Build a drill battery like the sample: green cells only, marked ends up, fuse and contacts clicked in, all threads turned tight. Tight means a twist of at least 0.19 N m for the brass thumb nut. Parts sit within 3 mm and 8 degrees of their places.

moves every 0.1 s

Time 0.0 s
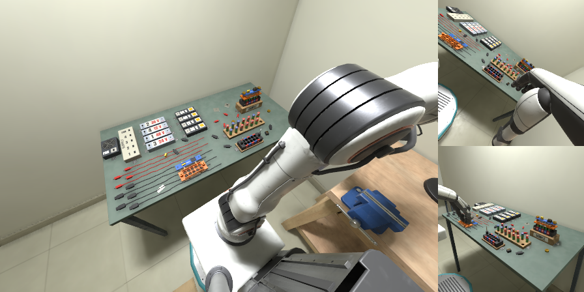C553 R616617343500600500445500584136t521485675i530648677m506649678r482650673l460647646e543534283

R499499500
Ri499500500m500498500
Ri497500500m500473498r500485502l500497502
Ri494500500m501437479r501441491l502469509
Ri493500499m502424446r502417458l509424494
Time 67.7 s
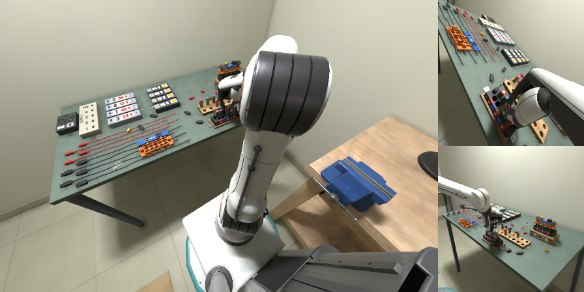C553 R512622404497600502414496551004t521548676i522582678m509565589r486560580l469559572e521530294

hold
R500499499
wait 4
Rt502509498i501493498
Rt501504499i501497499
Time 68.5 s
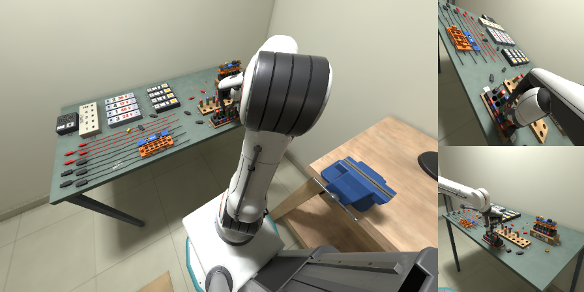C553 R512622404497600502414496551004t522548676i522582678m509565589r486560580l469559572e521530294

Rt500499500i500501500
R500497500
R499487500t500498500i500501500
R498477502t500498500i500502500
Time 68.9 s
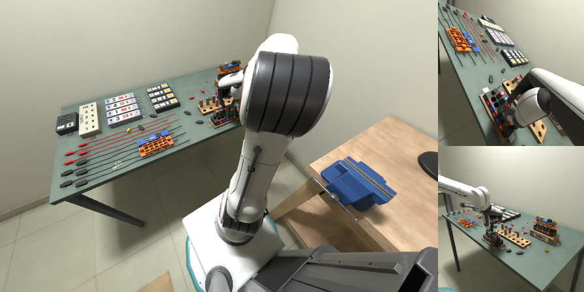C553 R511618404497600502414496551007t522546676i523584678m509565589r486560580l469559572e521530294

R492476508t500496500i499504500
R485482516t500491500i499511500m500497505r500499502l501498505
R477494525i499510500m500499505r500497509l500498504
R472504532i499507500m499499510r500499507l501497508
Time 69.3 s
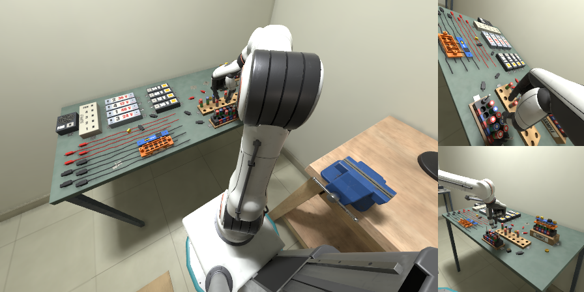C553 R504613413497600502414497551020t521537676i522595678m509563594r486558586l469557577e521531298

R468510535m500500506r500499504
R467511536i500501500r500500503l500500504
R468511535m500500503r500500503l500500503
R470511533r500500503
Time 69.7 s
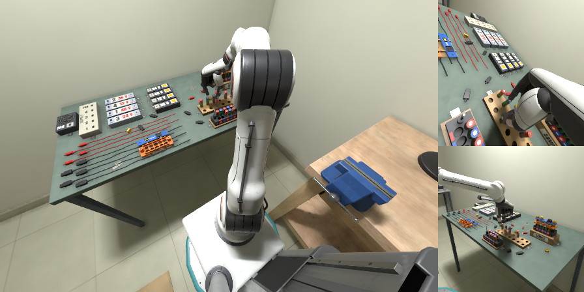C553 R492617427497600501414497551022t521536676i522597678m509562600r486558590l469556582e519536312

R476513526m499500503r500500503l501500502
R484515517m500500503
R493518508m500500503r500499502l501500501
R498519502m500500503
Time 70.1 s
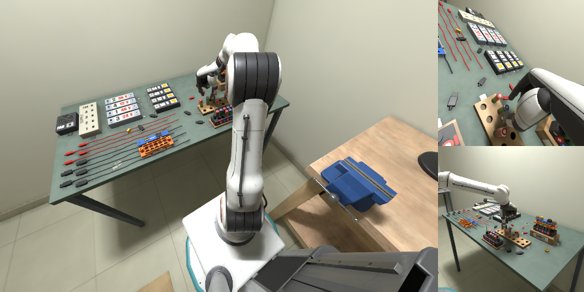C553 R484625435497600501414497551022t521536676i522597678m509562604r486557593l470556584e518540321

R501513499
hold
hold
hold
Rt500502500i500497500
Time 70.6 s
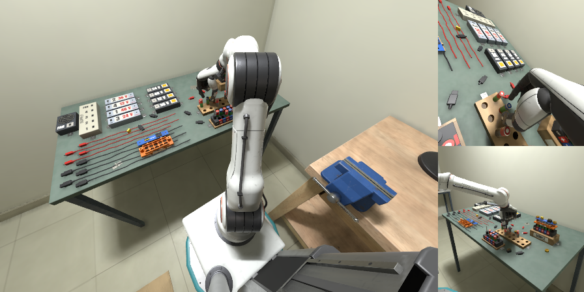C553 R485627435497600502414496551022t521536676i522597678m509562605r486557593l470556584e518540321

R500500499t500504500i500495500
Rt500504500
Rt500504500i500495500
Rt500504500i500495500
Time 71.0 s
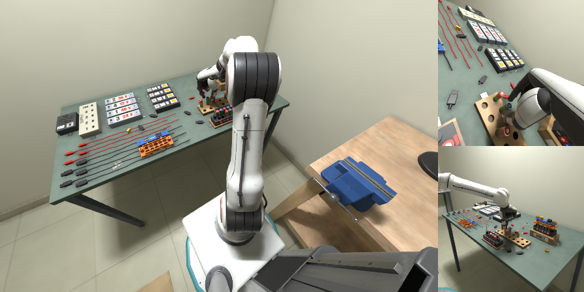C553 R484628435497600502414496551015t522541676i522592678m509562605r486557593l470556584e518540321

Ri500495500
Rt500503500i500494500
Rt500503500i500494500
Rt499504500i500494500
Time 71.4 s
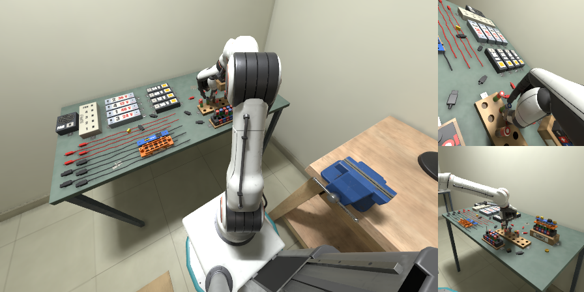C553 R484628435497600502414496551006t522545676i522584678m509562605r486557593l470556584e518540321

Rt500504500i501494500
Rt500499500i500498500
Rt501503499i501495498m500500499r500500499l500500499
Rt501508498i501492497m500500496r500500496l500500497
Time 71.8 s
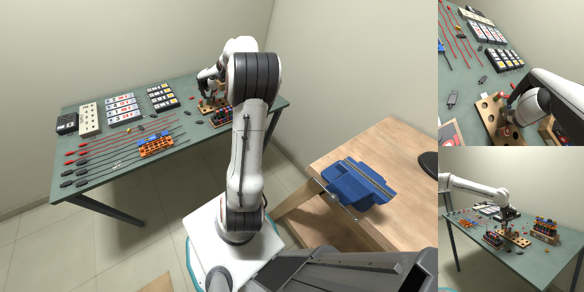C553 R484627435497600502414496551005t521545677i523582678m509562605r486557593l470556584e518540321

R501497499t501511497i501491497m500499495l501500496
R501486499m500500495r500500496l501501496
R501475498t501511497i502491497m500500495r500500496l501501496
R505473491m500500496r500500496
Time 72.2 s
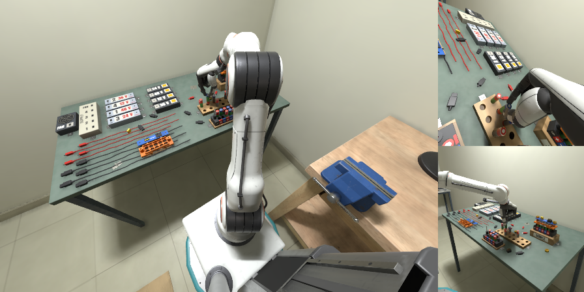C553 R485621435497600503414496551004t521547676i523581678m509562598r486557587l470557579e518539320

R511477482m500500496r500501496l500501497
R519479471m500500496r500501496l500501497
R524479463
R527479458m500500496r499501496l500501497
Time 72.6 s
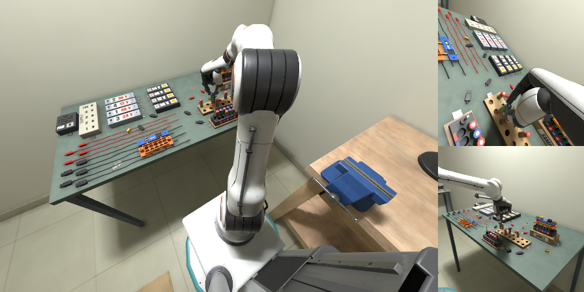C553 R493612422497600503414495552004t521547676i523581678m509562594r486558583l470558575e519534308

R528479457
R527481459i501491497m500501497r499502498l500501498
R524483462
R519490471m500502498r500502499l500501499
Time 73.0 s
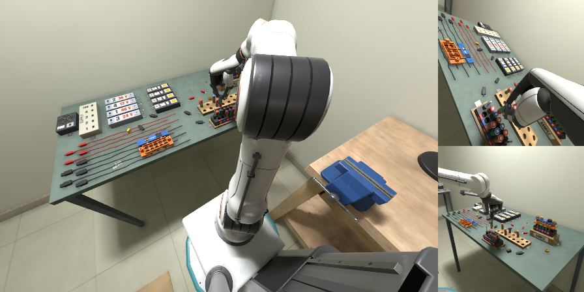C553 R504604405496600504414495552004t521547676i523581678m509563590r486560580l469559573e519529291

R513499480
R507516489
R502528496
R500530499
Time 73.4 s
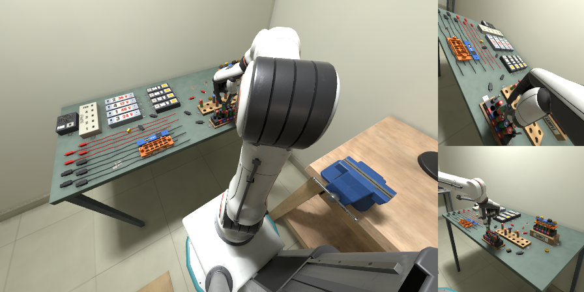C553 R507612401497600503414496551005t521547676i523581678m509565589r486560580l469560572e519529288

R500525499
R500514499
R500504500
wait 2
Rt502510497r499501499
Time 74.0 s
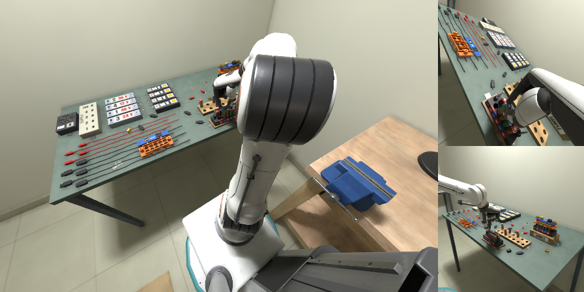C553 R507618401497600502414496551005t521547676i523581678m509565589r486560580l469560572e520529290

R499501501
R499502501
R499503501
R500504500
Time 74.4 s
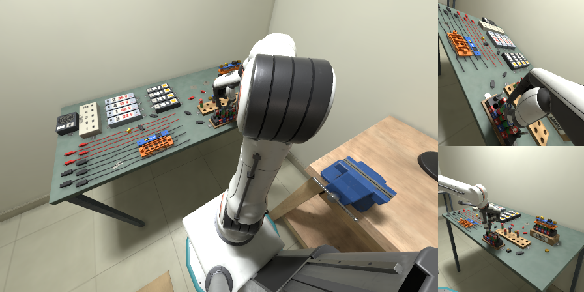C553 R506618402497600502414496551005t522547676i523581678m509565589r485561579l469560572e520529290

R500504499
R500504499
R500504499
R500504499
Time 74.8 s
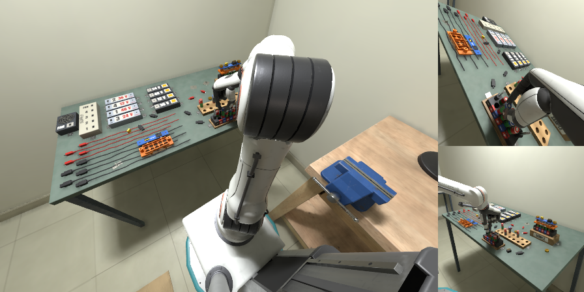C553 R506621402497600502414496551005t522547676i523581678m509565589r485561579l469560572e520529291

R500504500
R500503500
hold
hold
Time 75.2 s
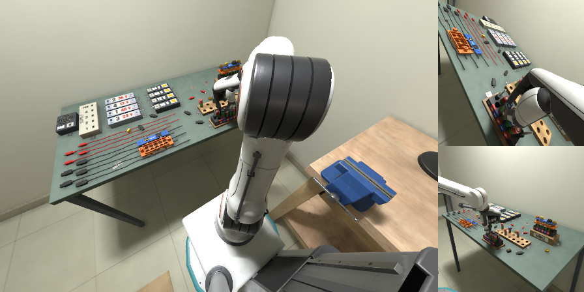C553 R506622402497600502414496551005t522547676i523581678m509565589r485561579l469560572e520529291

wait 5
R500499499t502509498i501492498
Rt501504499i500497499
Rt500499500i500500499
R500497500i500501500
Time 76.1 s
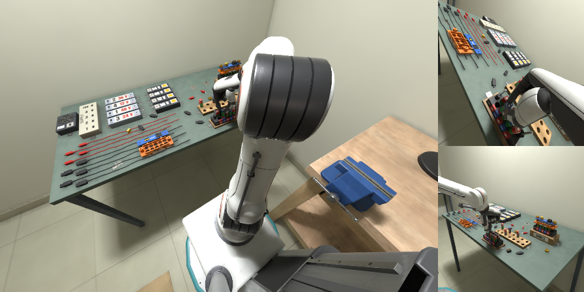C553 R506622402497600502414496551006t522546676i523582678m509565589r485561579l469560572e520529291

R499488501t500498500i500501500
R497478502t500498500i500502500
R489476509t500496500i500505500m500500501r500500501l500500501
R480481518t500490500i499513500m500501505r500499502l500500504
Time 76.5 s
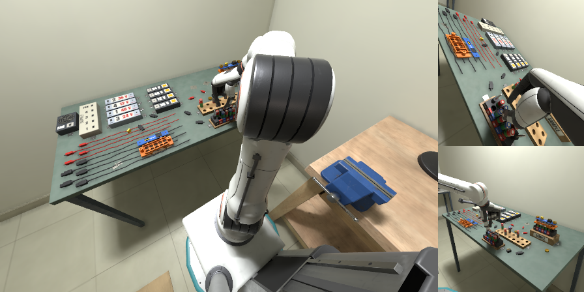C553 R504614404497600503414496551010t522543676i523585678m509565589r485561579l468560572e520529291

R472492525t500492500m500498509r500497509l501497507
R466500530t500496500i499508500m499497511r500498506l502496508
R464504532m499498508r501496506l501498506
R463506533i499501500m500500503r501498505
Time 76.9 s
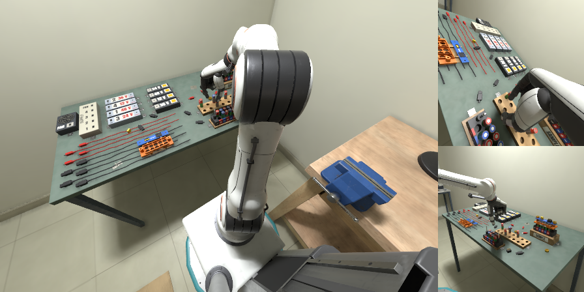C553 R490613416497600501414497551022t522536676i522597678m509562601r486557588l469556581e519532302

R465508531m500500503l501500503
R467510529m500500503r500500503
R476516522m500500503r499501502
R485523513m500500502r499501502l500499501
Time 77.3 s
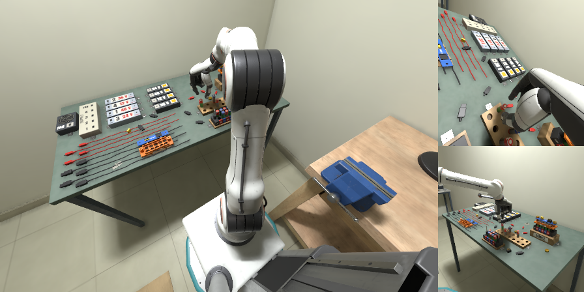C553 R478617428498600501414498551022t522536676i521597678m509562604r486556592l470556584e515536314

R494524505
R499521501
R501512499
hold
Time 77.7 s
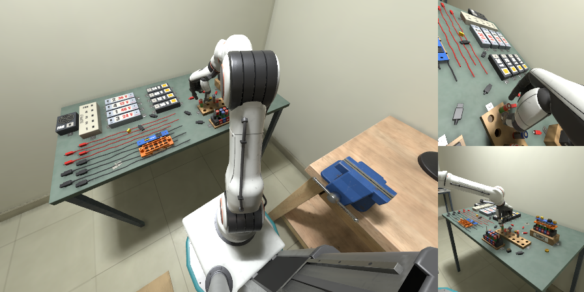C553 R475627430497600502414497551022t522536676i521597678m509561605r486557593l469555585e515538317

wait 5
R501499499
hold
hold
hold
Rt500504500i500495500
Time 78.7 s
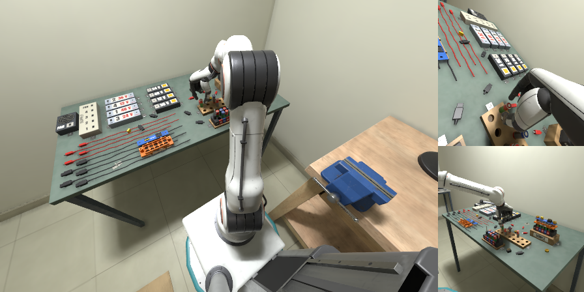C553 R475627430497600502414496551022t522536676i521597678m509561605r486557593l469555585e515538317

R500500499
Rt499504500i500494500
Rt499503500i500494500
Rt499503500i500494500
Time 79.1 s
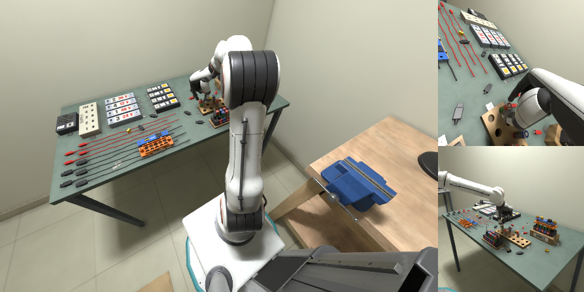C553 R475627430497600502414496551015t521540676i522592678m509561605r486557593l469555585e515538317

Rt500503501i500494500
Rt500503500i500494500
Rt500504500i501494500
Rt500506500i501493500
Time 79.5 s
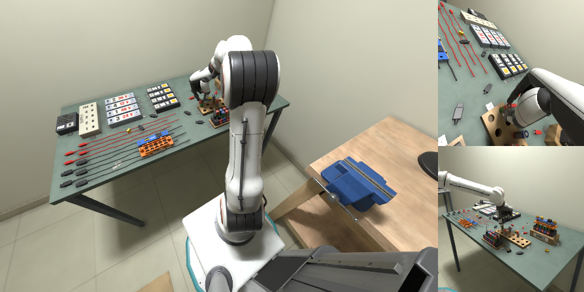C553 R475627430497600502414496551007t521545677i522583679m509561605r486557593l469555585e515538317

Ri501493500
Rt500502499i500496498
Rt501505498i501493497m500500497r500501498l501501498
Rt501510497i502490496m500499495r500500496l501501496
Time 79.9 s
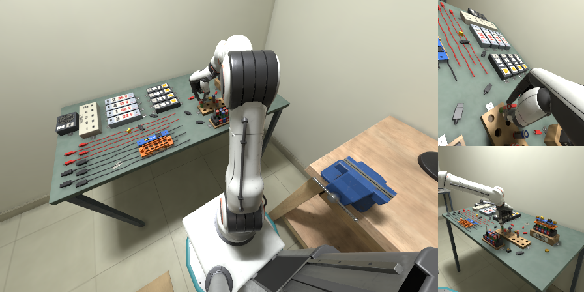C553 R475627430497600502414496551005t521545677i523581678m509562605r486557593l470555584e515538317

R501497499t501511497r500500496
R501486498t501512497i501490497m500500495r500500496l501501496
R503474496i501490497m500500495r500500496l501501497
R511467486500504500500t502511497r500501496l501501497
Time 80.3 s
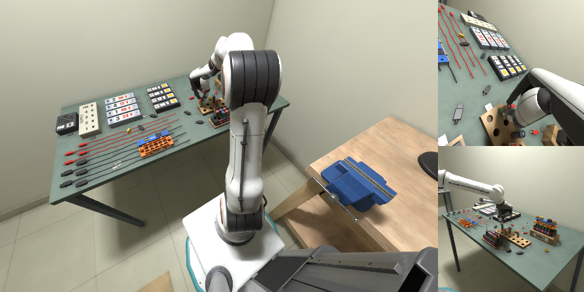C553 R476622429497600502414496551003t521546677i523580678m509561598r486557587l470557579e515537315

R520467476500509500500m500500496r500501496l500501497
R527468468500512500500m500500496r500501496l500501497
R531471464500513500500
R531473462500513500500m500501496r500501497l500501497
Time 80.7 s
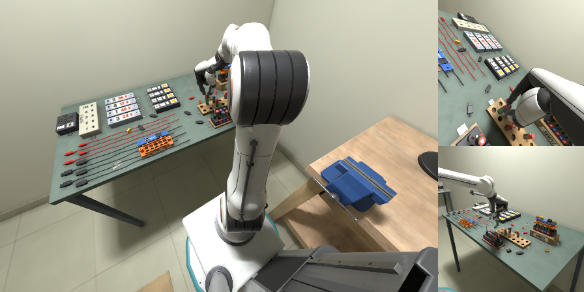C553 R486609417497600504424495565003t521547676i523581679m509561593r486558583l469558575e517530296

R531473462499513499500
R529476465498512499500m500501497r499502498l500501498
R526481469499511499500m500502498r499502498
R519496478499507499500
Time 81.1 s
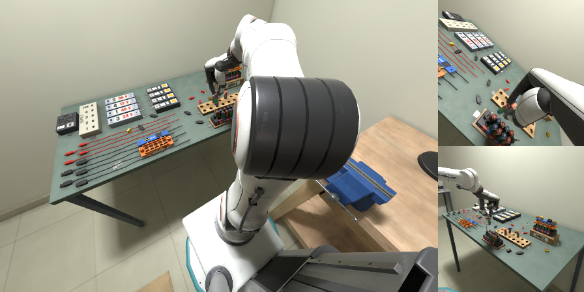C553 R499599403497600505437494578004t521547676i523581679m509563590r486560580l469560573e517528275

R512512486498504499500
R506529494
R502539498499500499500
R500537499
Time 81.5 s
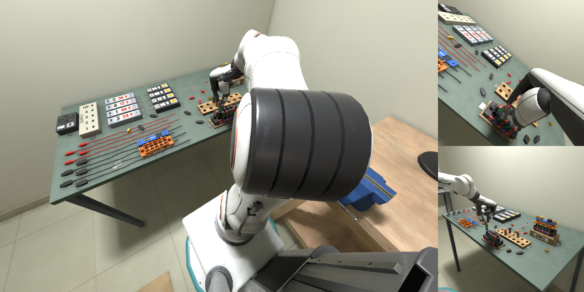C553 R502610399498600503440496580005t521547676i523581679m509564589r486560580l469560573e517528273

R500527499
R500513499
hold
hold
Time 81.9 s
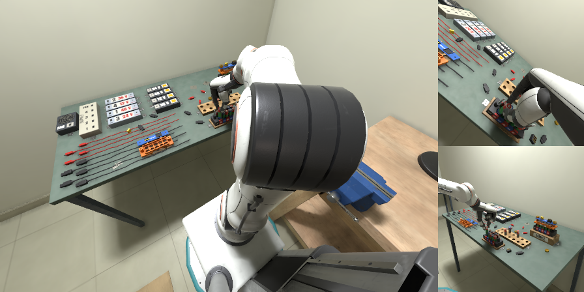C553 R502617398498600503440496580005t521547676i523581679m509564589r486560580l469560573e517528274

R500500500
R499502501
R499503502
R499504501
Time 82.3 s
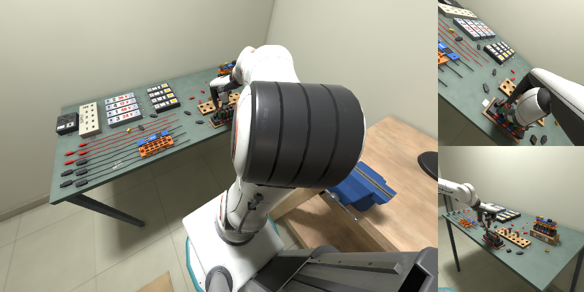C553 R502618399498600503440496580005t521547676i523581679m509564589r486560580l469560573e517528275

R500504500
R500504499
R500504500
R500505500
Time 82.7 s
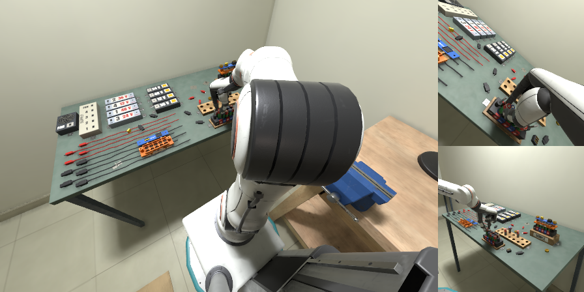C553 R501620399498600503440496580005t521547676i523581679m509564589r486560580l469560573e517528276

R500505499
R500504499
R500503500
hold
R500499499
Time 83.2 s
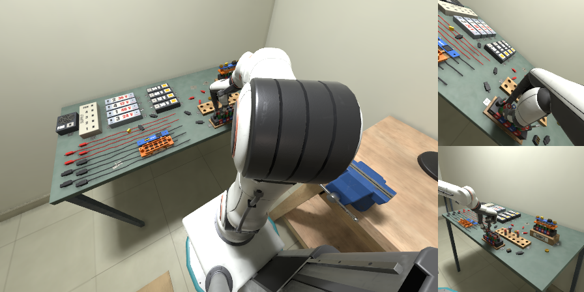C553 R501622399498600504440496580005t521546677i523580678m509564589r486560580l469560573e517528276

hold
hold
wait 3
R501499500t501506498i501494498
Rt500501500i500499500
